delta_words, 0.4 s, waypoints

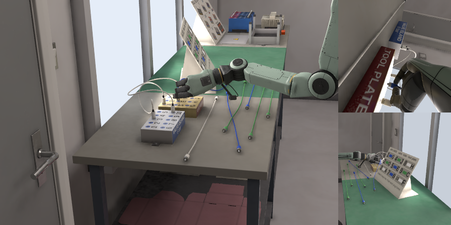R 7 609 1817, -76 40 51, -59 -9 -80, 0, tips 18 43 127, 24 69 131, 8 54 76, -14 52 67. Base. Camera 673, -1 35 94, 100 4 0

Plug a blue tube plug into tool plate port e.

R right 1 down 19 away 1 tipaway 0 open 1t504514494i504483489m500500499r500500500 B500500500
